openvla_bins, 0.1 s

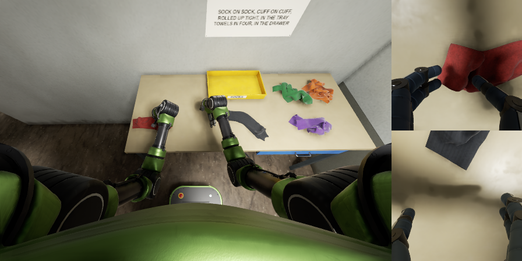R 73 -92 939, 0 45 89, 51 77 -39, 126, tips 0 -75 145, 12 74 147, -12 74 147. L -208 -41 899, -7 42 91, -88 -45 14, 46, tips 0 32 145, 12 -31 146, -12 -31 146. Base. Head 0 63. Camera 1674, 0 -45 -89

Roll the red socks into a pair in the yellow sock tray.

128 128 128 128 128 128 255 128 128 128 128 128 128 128 128 128 128 128 128 128 128 128 92 128 128 128 128 128 128 128 128 128 128 128 128 128 128
